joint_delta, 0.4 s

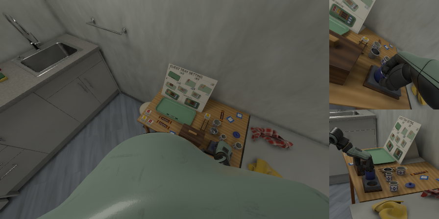R joints 88 -12 122 22 -74 -32, 188 -389 66, 4 -7 -100, 57 -81 9, 3, tips 19 46 149, 31 68 150, 8 68 151, -14 52 68. Torso joints 673. Base. Camera 97 -13 859, 51 -10 -85, -18 -98 0

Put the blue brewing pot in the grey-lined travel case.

R500504515498482507504t500498500i500502500m500502500r500500500 B500500500
